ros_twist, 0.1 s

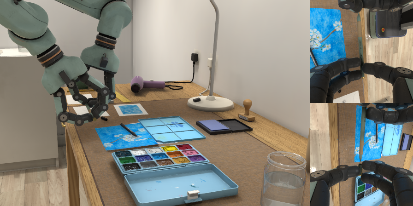R 672 149 93, 53 0 -85, 85 0 53, 2, tips 0 -14 160, 15 10 161, -15 10 160. L 671 281 92, -31 0 -95, -95 0 31, 0, tips 0 13 159, 15 -10 160, -15 -9 160. Camera 532 -759 381, 31 91 -26, 95 -31 2

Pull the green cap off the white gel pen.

right_twist: {linear: {x: 0.003, y: -0.041, z: 0.000}, angular: {x: 0.00, y: 0.00, z: 0.00}}
right_gripper: {position: 0.000}
right_thumb: {thumb_x: 0.000, thumb_y: 0.000, thumb_z: 0.000}
right_index: {index_x: 0.000, index_y: 0.000, index_z: 0.000}
right_middle: {middle_x: 0.000, middle_y: 0.000, middle_z: 0.000}
left_twist: {linear: {x: 0.000, y: 0.000, z: 0.000}, angular: {x: 0.00, y: 0.00, z: 0.00}}
left_gripper: {position: 0.001}
left_thumb: {thumb_x: 0.000, thumb_y: 0.000, thumb_z: 0.000}
left_index: {index_x: 0.000, index_y: 0.000, index_z: 0.000}
left_middle: {middle_x: 0.000, middle_y: 0.000, middle_z: 0.000}
